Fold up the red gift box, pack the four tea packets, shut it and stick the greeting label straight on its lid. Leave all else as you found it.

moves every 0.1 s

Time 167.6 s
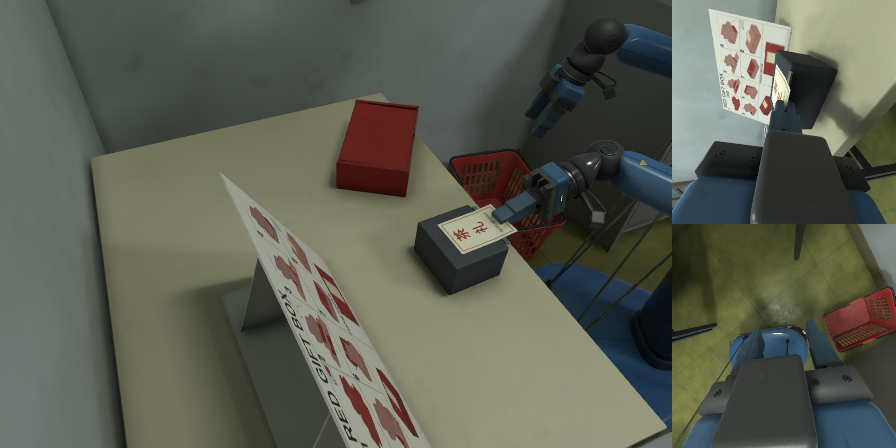C546 R618679500466594503507500600062e716640501 L575667412412524458521597510003e684646382

hold
hold
hold
R489495501500500500497 L502500501
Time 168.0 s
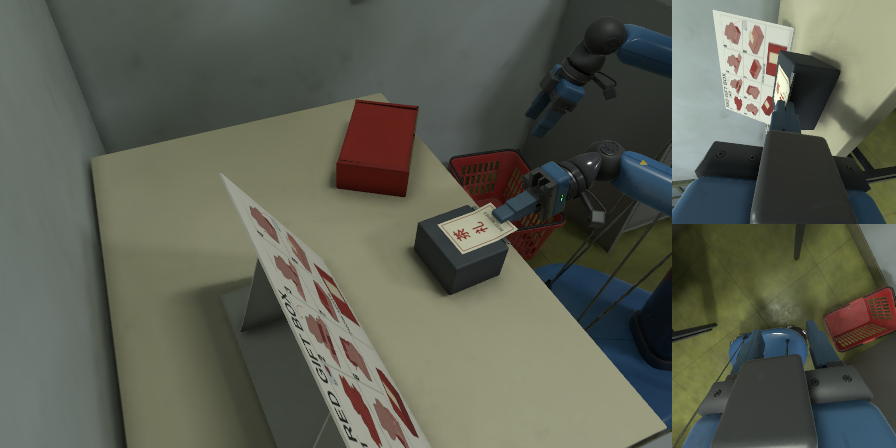C546 R618679500465594503507500600062e716640501 L574667412412522458520598509000e684646382

R475490503500501499500 L503494501
R460486505 L505484502
R450482507500502499500 L504477504
R445479508500502499493 L499476510500502500500
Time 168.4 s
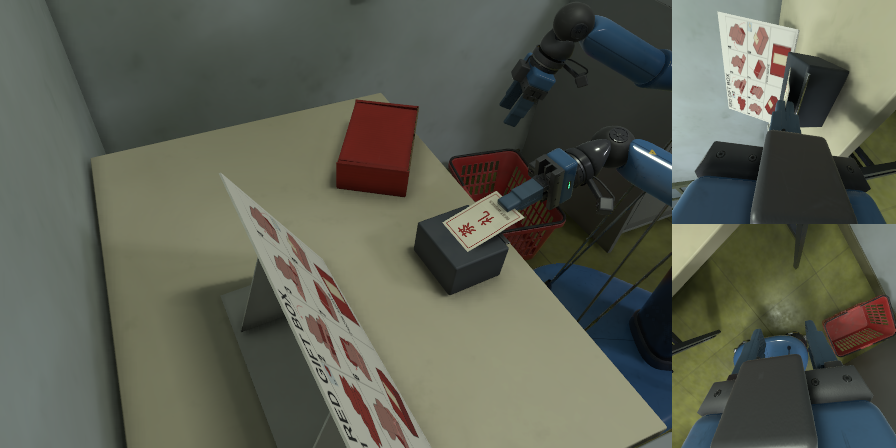C546 R599672502467594503509500600053e696646500 L576659413412524459522597510000e685646381

R443478508500502499491 L492479519500505500500
R443479507500502498500 L481483533500509500500
R444479507500502498497 L471487545500512500500
R444479508499502499500 L467489551500514500500
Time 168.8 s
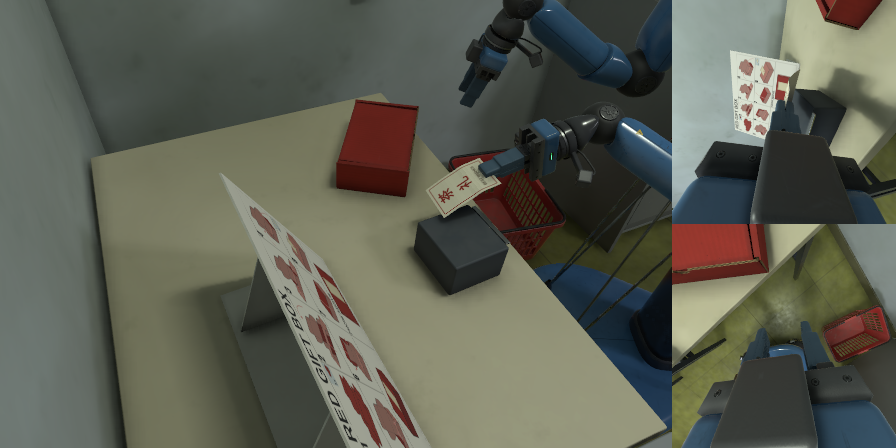C546 R573663505470595504512500599047e665646500 L566652429407524472523597507000e678647387

R444479508499502500497 L467490553500515500500
R444478508500502499500 L468496554500515500500
R445479506500502499500 L469503554500515500500
R446481501500502499500 L469508555501515500500
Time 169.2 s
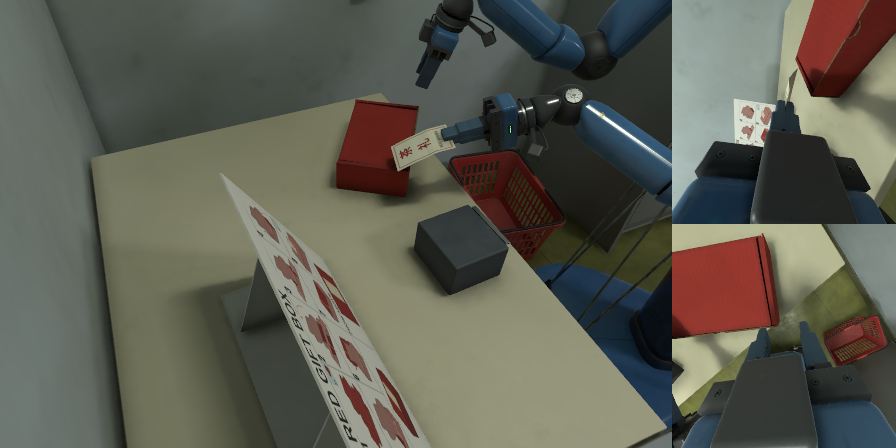C546 R549654509472596504515500599044e638637502 L552651453403524493524597501000e666647399

R448485494500502500495 L470510555501515500500
R450491481500502500500 L471511555500516499500
R453497468500502499497 L473511553500515499500
R455500461500502499500 L478509542500512500500
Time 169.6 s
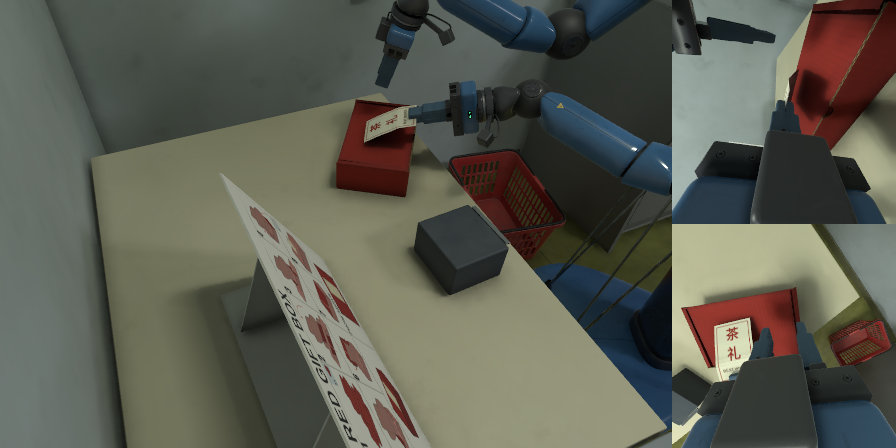C546 R527651499474596505518500598036e619624499 L540655477404524514524597496000e655644411

R457501461500502500500 L485507529500509500500
R466501468 L493504514
R477501478500501500500 L499502504
R489500489
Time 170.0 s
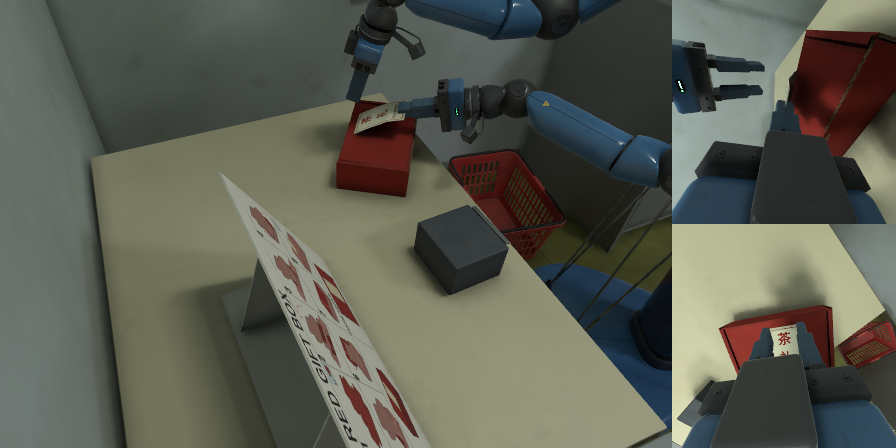C546 R514651488475597506520499598036e607610492 L537657482405524519524597495000e650642415

R497500496
hold
hold
hold
hold
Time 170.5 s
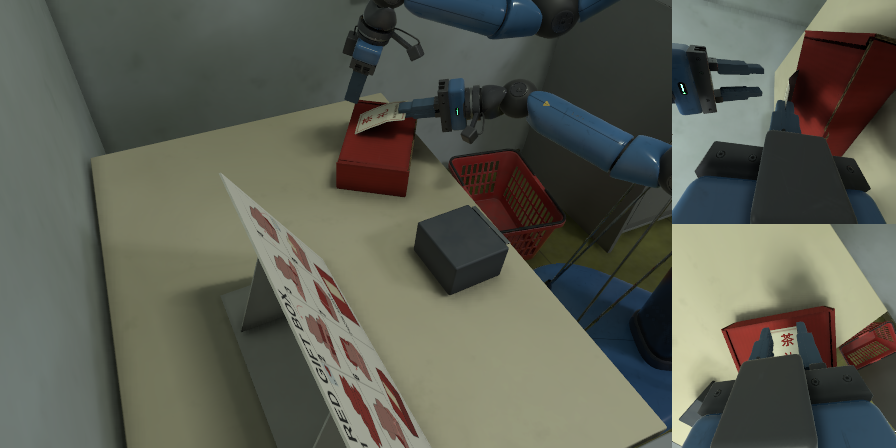C546 R513651487475597505520500598036e606609492 L537657482405524519524597495000e650642415

hold
L499500500
hold
hold
hold
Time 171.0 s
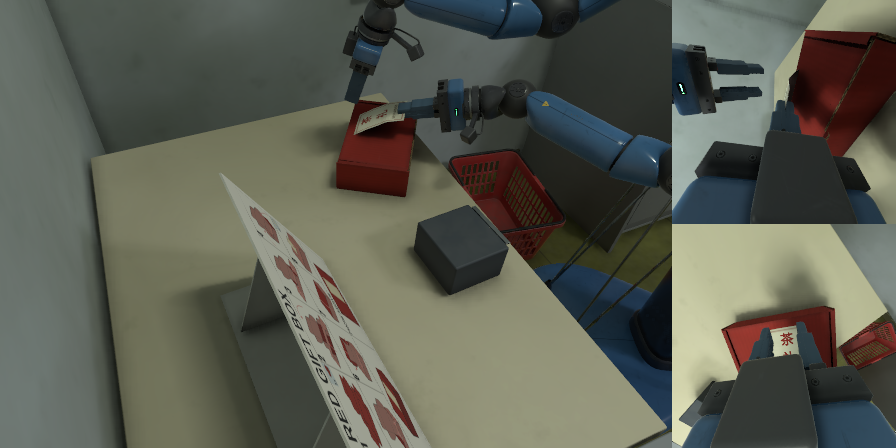C546 R513651487475597505520500598036e606609492 L537657482405524519524597495000e650642415

R501508500 L501502500
R502516500 L502506501
R503520500500499500500 L503511502
R503518500 L504512502501500500500
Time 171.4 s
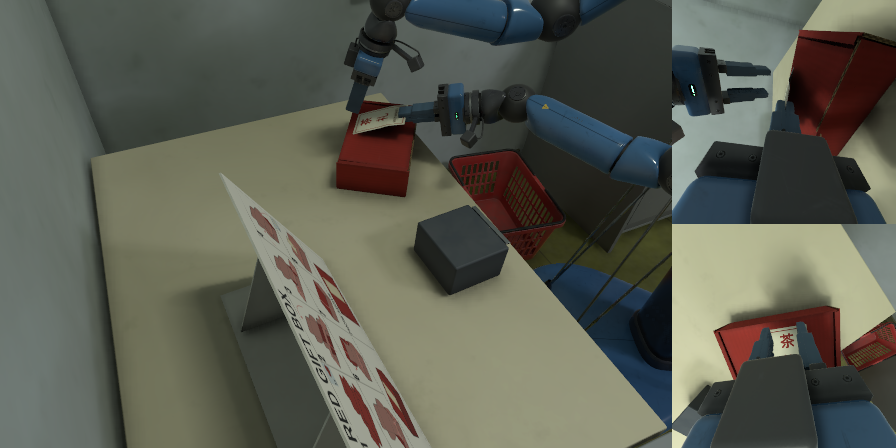C546 R514657487475597505519500598036e607611492 L537660482405524519524597495000e650642415

R501511500 L504512500
L503510499
L502508499
R501501500 L501505500
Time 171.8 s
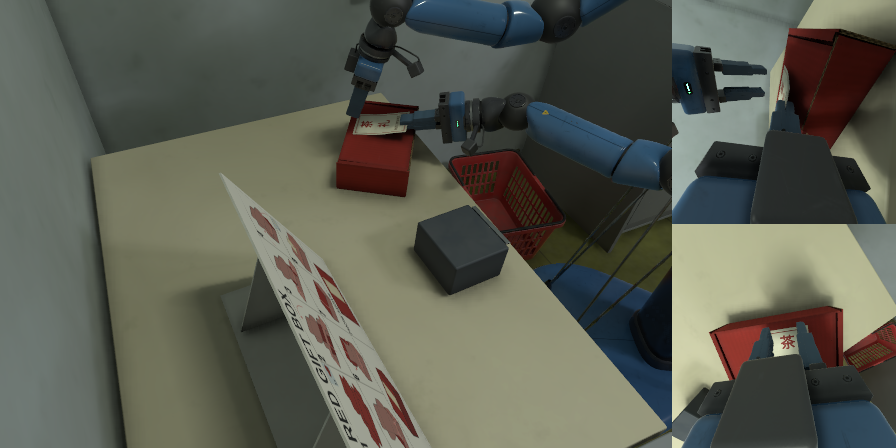C546 R514660487475597505519500598036e608611492 L539665482405524519524597496000e651642415

R501507500
R500514500
R500518500 L500500500
R500518500
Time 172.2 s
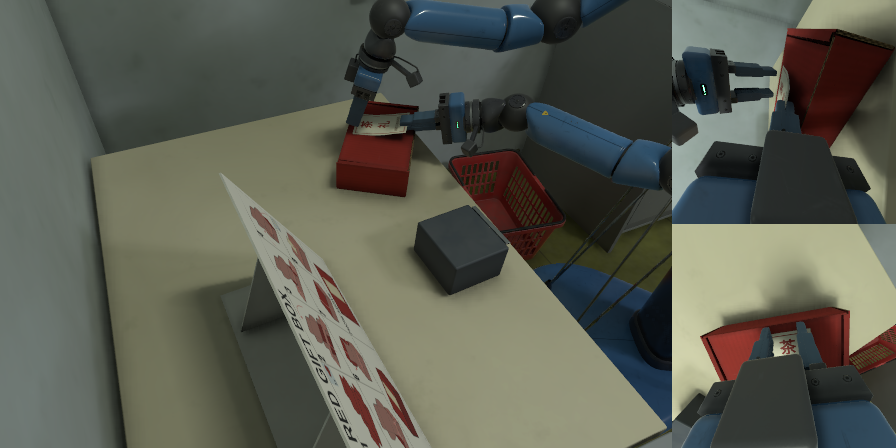C546 R514665487475597505519500598036e608612492 L539665482405524519524597496000e651642415

R500514500
R500508500 L501500500500500500512
R500505500 L501500500
hold
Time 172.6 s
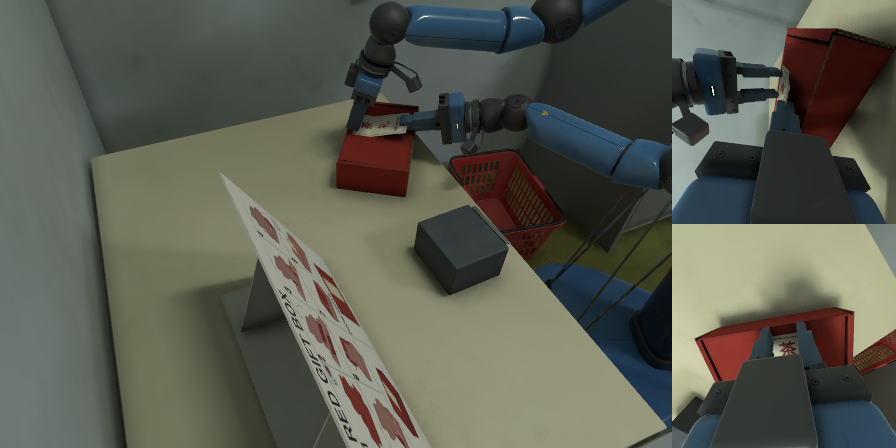C546 R514668487475597505519500598036e608612492 L539665482405524519524597496006e650642415

hold
hold
hold
L501500500
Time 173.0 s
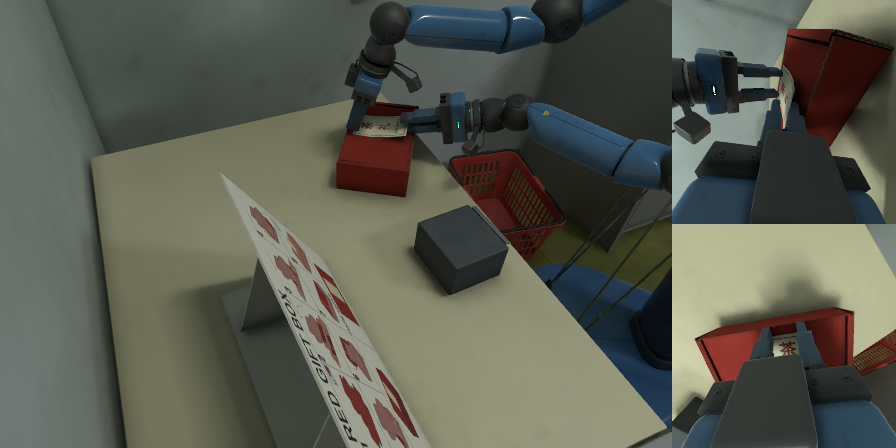C546 R514668487475597505519500598036e608612492 L539665482405524519524597496012e651642415

L506500498
L514500496
L521500495
L523501495500500500494
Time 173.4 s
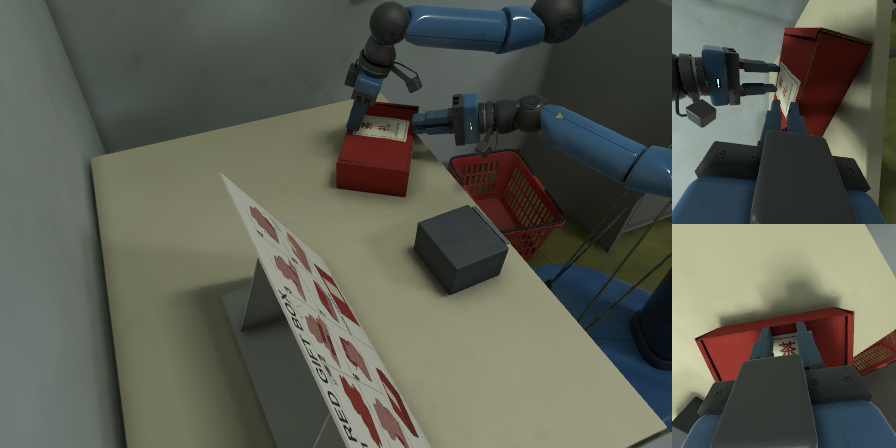C546 R514668487475597505519500598036e608612492 L547665481405524520524597496012e655644411

L517508497
L508515498500500500488
L500515500
L495510501
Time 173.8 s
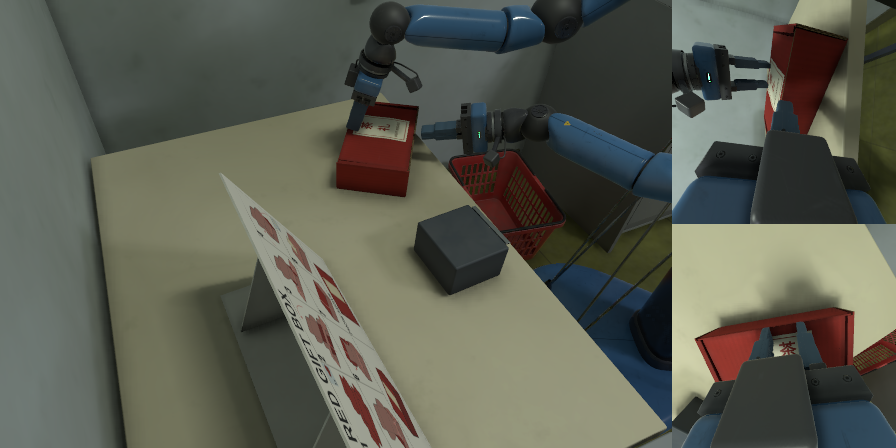C546 R514668487475597505519500598036e608612492 L550669480405524520524597496000e658645409

L493505501
R501505500 L493503501
R504505499
R509505498
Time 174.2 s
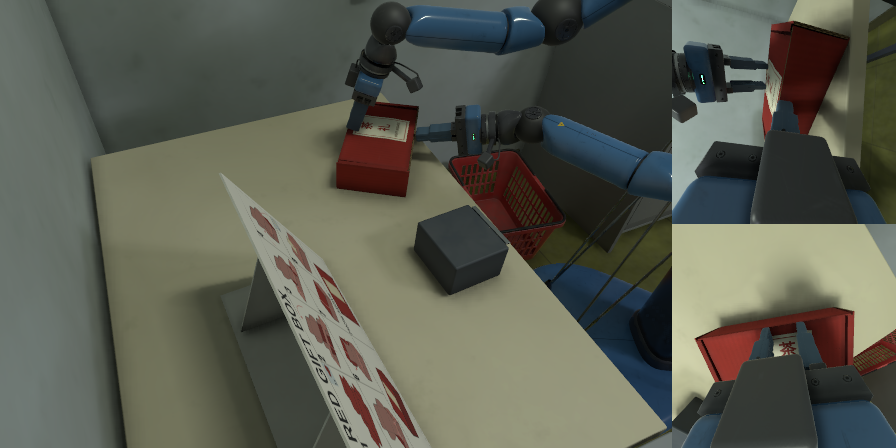C546 R514668487474596505519500598036e609613492 L548671480405524520524597496000e657644411

R517506497
R524506496
R527506495
R526506494
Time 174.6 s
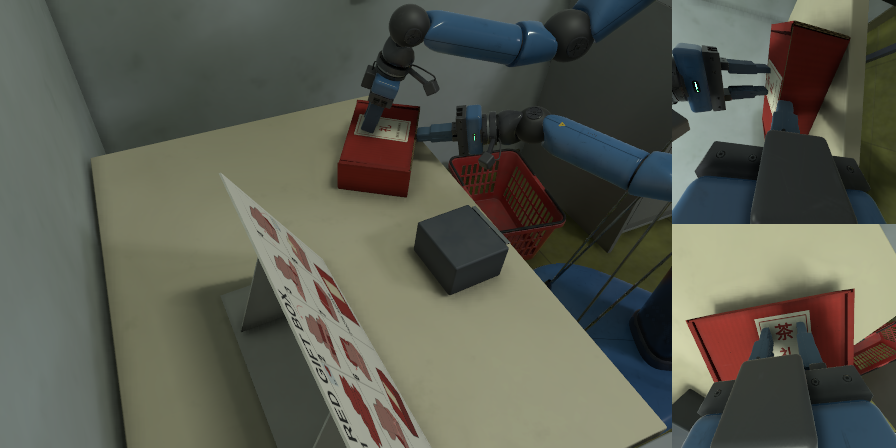C546 R523668485473596505519500598036e616621492 L548671480405524519524597496000e657644410

R525506495
R526505495
R526505495
R524505495499500498500
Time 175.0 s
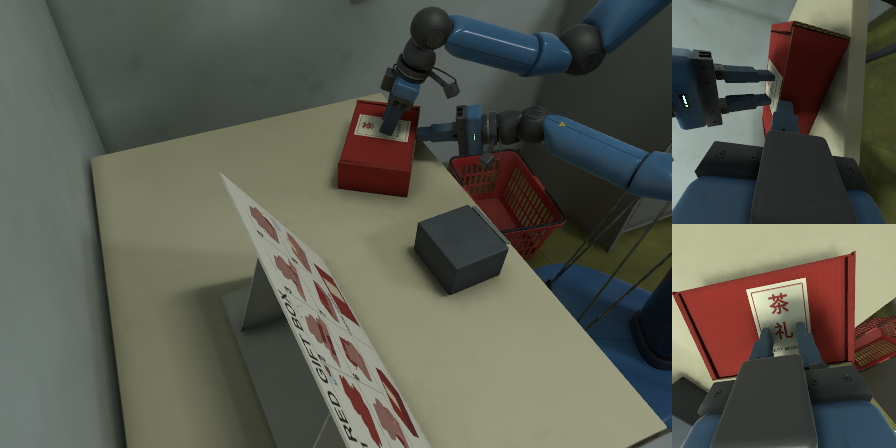C546 R533669483473596505519500598036e625629492 L548671480405524519524597496000e657644410

R520505496
R515504497
R509499498 L503499500
R504491500500500498511 L508497499500500500514
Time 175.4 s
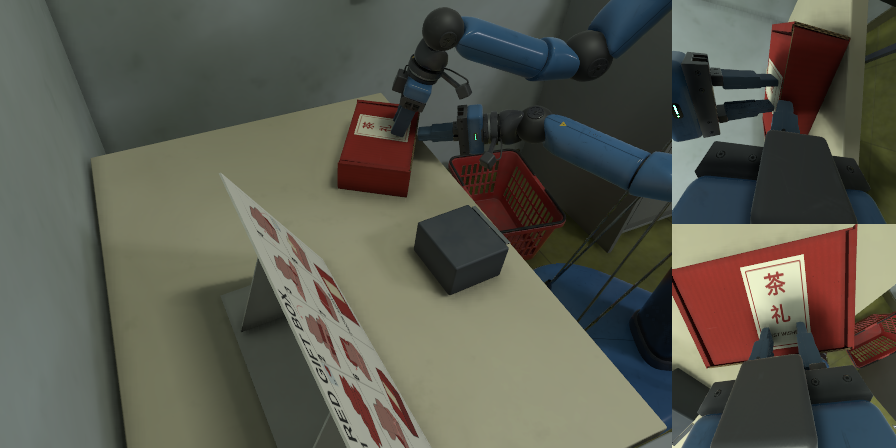C546 R538668483474596505519500598036e629632492 L549671480405524519524597496000e657644410

R502479506 L514494497
R504471514499500500540 L518491496500500500540
R506468527499500500540 L516488497500500500540
R507469536500500500540 L512486498500500500540
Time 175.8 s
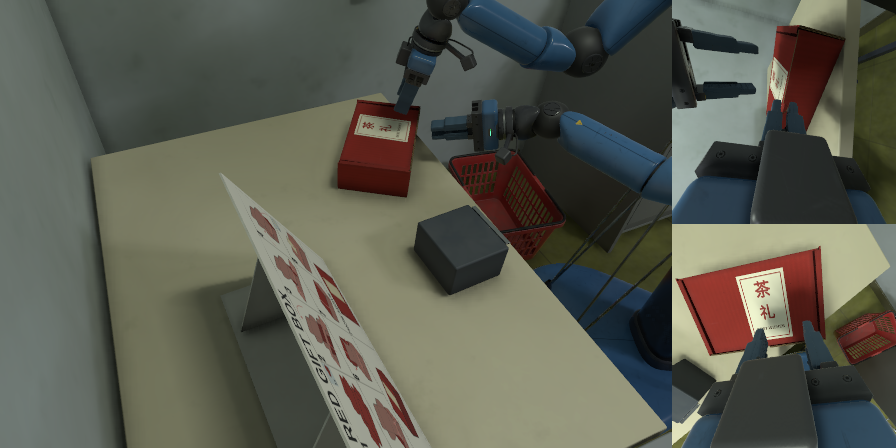C546 R539657489474596504519501598053e628631494 L555667479405524520524597496010e662646406

R506476532500500500540 L510486499500500500540
R504485523500500499527 L509487498500499500540
R502492511 L507489498500499500540
R501497503 L504492498500500500540
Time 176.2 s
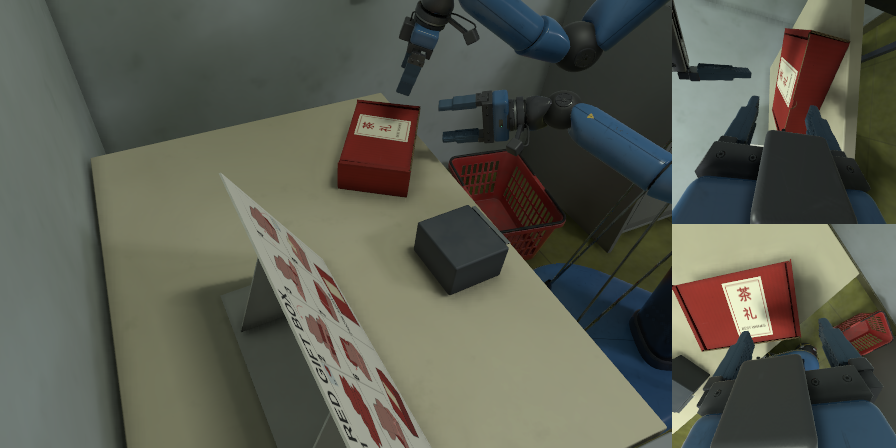C546 R541650499475597504519501598094e627630499 L559661478405524519524597496075e664646404

L502496499
hold
hold
hold
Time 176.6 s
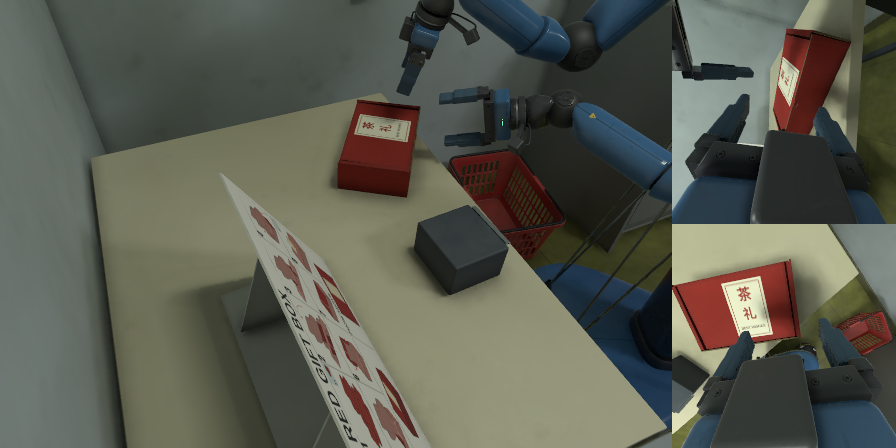C546 R541650500475597505519500598094e627630499 L559661478405524519524597496094e664646404

hold
hold
hold
hold
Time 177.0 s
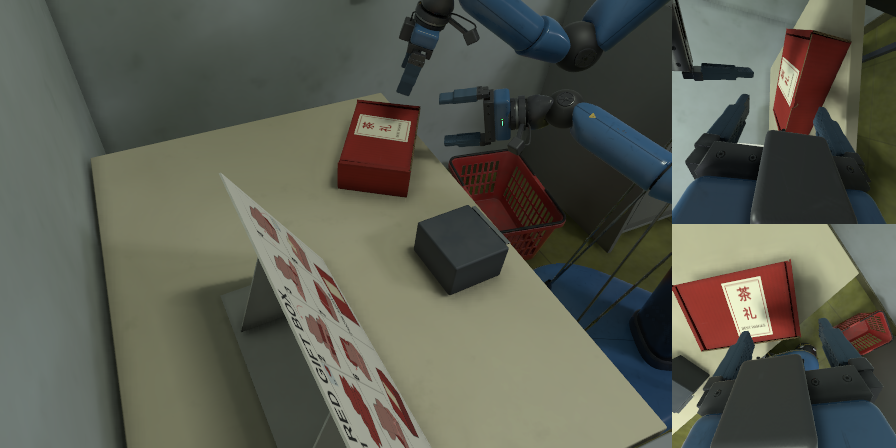C546 R541650499475597505519500598094e627630498 L559661478405524519524597496094e664646404

hold
hold
hold
hold
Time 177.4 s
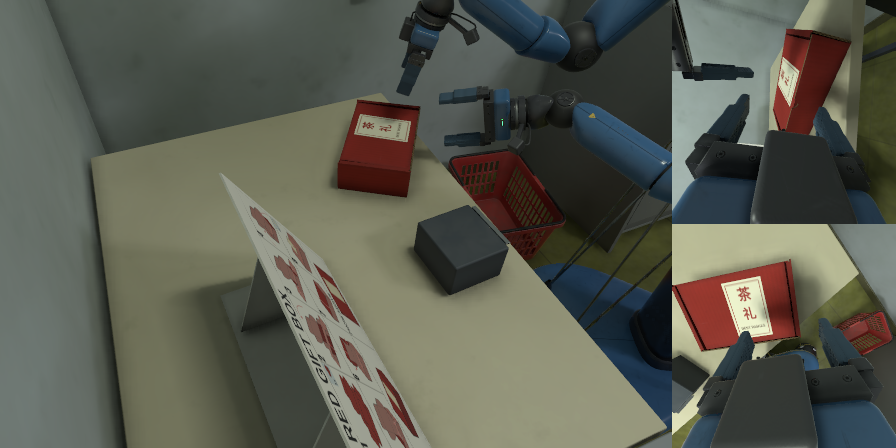C546 R541650500475597505519500598094e627630498 L559661478405524519524597496094e664646404

done
